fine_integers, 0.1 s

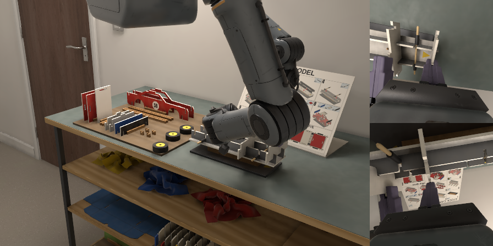R 390 42 120, 77 41 -49, -47 88 0, 0. L 430 -47 108, 0 0 -100, 40 -92 0, 4. Base. Camera -360 -893 610, 44 82 -37, 88 -47 0
39023,4227,11965,-5102,20355,3017,0,42966,-4666,10827,30735,6422,-24,444,0,0,0

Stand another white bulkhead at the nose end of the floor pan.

38831,4123,11503,-5185,20473,2972,45,42878,-4712,10427,30726,6419,-24,40,-9,17,1
